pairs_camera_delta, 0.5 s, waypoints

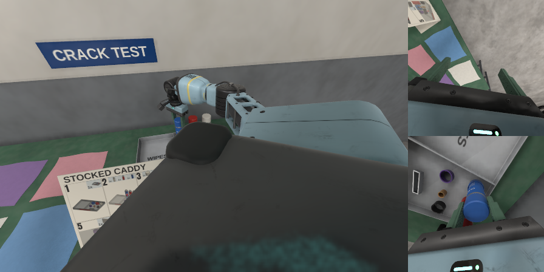R -137 -71 836, 0 75 67, -80 -40 44, 49. L -575 201 47, 0 75 66, -45 59 -67, 110. Base. Head -63 41. Camera 645, 0 -75 -66

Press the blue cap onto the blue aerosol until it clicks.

R: position x=+0 y=-3 z=-3 rotation rx=+0.0 ry=+0.0 rz=-0.2 grip=+15 | L: position x=+0 y=+0 z=+1 rotation rx=+0.2 ry=-0.1 rz=+0.1 | base forward=+0 left=+0 turn_left=+0.0 | head pan=+0.1 tilt=+0.1
